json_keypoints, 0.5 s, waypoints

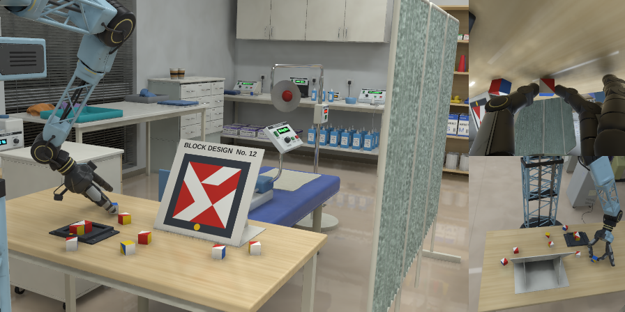R 730 33 35, 42 -53 -73, 81 59 4, 26, tips 0 -26 176, 30 109 169, 0 24 178, -30 109 170. Camera -815 -766 559, 95 23 -20, 24 -97 3
{"arm": {"points": [679.0, 96.6, 122.9, 711.4, 19.1, 34.2, 748.5, 46.4, 35.9], "thumb": [0.0, -25.8, 176.1], "index": [30.3, 108.7, 169.2], "middle": [0.0, 23.6, 177.9], "ring": [-30.3, 108.7, 169.7]}}

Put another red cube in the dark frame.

{"arm": {"points": [646.5, 61.9, 199.0, 682.8, 13.9, 94.1, 709.3, 29.4, 100.9], "thumb": [0.0, -22.2, 175.2], "index": [30.3, 106.3, 170.8], "middle": [0.0, 17.1, 176.1], "ring": [-30.3, 113.6, 165.8]}}
